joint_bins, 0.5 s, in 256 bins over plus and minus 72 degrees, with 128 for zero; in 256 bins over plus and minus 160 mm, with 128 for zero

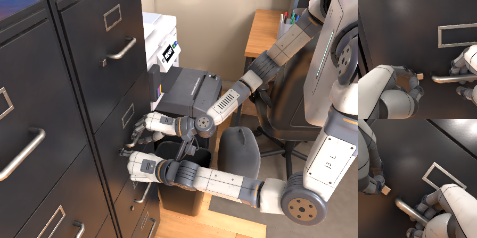R joints 30 5 -73 54 111 46 -62, 549 30 121, 68 10 -72, 72 10 69, 7, tips 15 36 125, 21 62 125, 4 54 126, -13 54 122, -28 64 109. L joints 2 14 -14 79 40 -13 10, 511 113 111, 41 -52 -75, -91 -24 -33, 0, tips 33 -78 95, 25 -109 122, 5 -41 64, -10 -38 59, -22 -37 54. Torso joints 657. Camera 228 624 762, 23 -73 -64, -96 -29 -1

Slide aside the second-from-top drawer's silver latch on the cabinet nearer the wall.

129 128 128 127 128 127 128 1 129 140 123 128 122 126 128 124 126 128 127 127 128 127 128 127 119 131 128 120 127 127 0 128 128 128 130 127 127 128 128 128 128 128 128 128 128 128 128
